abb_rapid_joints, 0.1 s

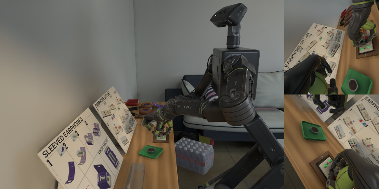R joints 25 15 -65 110 1 -76 45, 382 51 17, 7 3 -100, 90 44 8, 1, tips 17 35 106, 19 58 108, 7 43 68, -10 41 61, -21 40 55. L joints 40 73 -65 123 41 -30 12, 436 221 109, 34 0 -94, -62 75 -22, 7, tips 18 -31 107, 18 -63 108, 6 -43 74, -10 -40 66, -21 -40 59. Torso joints 424. Base. Camera 310 1217 567, 15 -96 -25, -99 -15 -3
T_ROB_R: MoveAbsJ [24.8,15.0,-65.1,110.0,0.8,-75.6,44.7], vmax, fine, tool0;
T_ROB_R: g_MoveTo 1.0;
T_ROB_R: Set_thumb [17.3,34.6,105.9];
T_ROB_R: Set_index [18.8,57.8,107.8];
T_ROB_R: Set_middle [6.6,43.3,68.5];
T_ROB_R: Set_ring [-9.9,41.1,61.2];
T_ROB_R: Set_little [-21.1,40.5,55.2];
T_ROB_L: MoveAbsJ [40.2,72.5,-65.2,123.5,41.2,-29.8,11.7], vmax, fine, tool0;
T_ROB_L: g_MoveTo 6.8;
T_ROB_L: Set_thumb [17.7,-31.3,106.5];
T_ROB_L: Set_index [18.0,-62.8,108.1];
T_ROB_L: Set_middle [6.5,-43.4,74.2];
T_ROB_L: Set_ring [-9.8,-40.1,65.7];
T_ROB_L: Set_little [-21.0,-39.5,59.1];
Set_torso [423.7];
Set_base [0.0,0.0,0.0];

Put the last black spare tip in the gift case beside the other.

T_ROB_R: MoveAbsJ [24.4,15.0,-65.2,109.4,0.4,-74.6,44.9], vmax, fine, tool0;
T_ROB_R: g_MoveTo 0.0;
T_ROB_R: Set_thumb [18.3,35.8,105.1];
T_ROB_R: Set_index [19.1,55.8,106.8];
T_ROB_R: Set_middle [6.6,43.3,69.2];
T_ROB_R: Set_ring [-10.0,41.2,61.1];
T_ROB_R: Set_little [-20.7,40.5,55.1];
T_ROB_L: g_MoveTo 6.5;
T_ROB_L: Set_thumb [17.8,-31.4,106.8];
T_ROB_L: Set_middle [6.5,-43.5,74.3];
T_ROB_L: Set_ring [-9.9,-40.1,65.3];
T_ROB_L: Set_little [-20.8,-39.5,59.2];
